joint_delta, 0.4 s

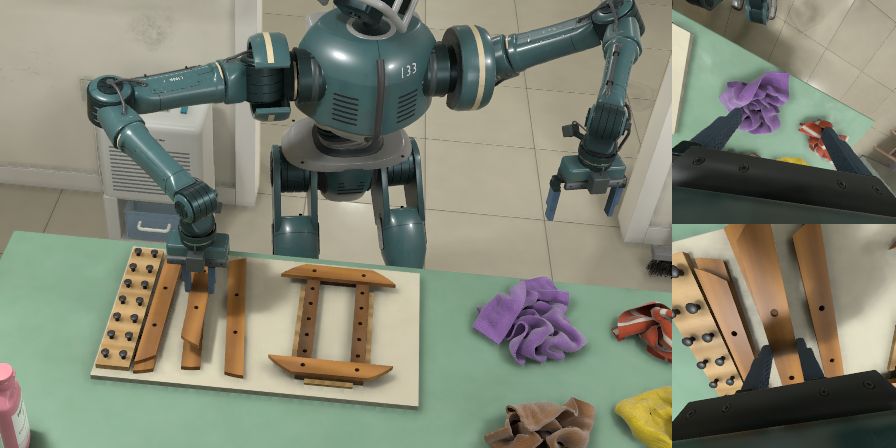R joints 104 78 -112 111 -90 81 -135, 392 -384 857, 0 1 -100, 22 97 1, 34. L joints -30 129 32 100 122 -81 28, 438 338 1018, 0 0 -100, 0 100 0, 110. Torso joints 323. Base. Camera 1766 -457 2218, -73 18 -66, 18 98 6

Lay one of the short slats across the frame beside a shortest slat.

R490448516542502499755488 B500500500
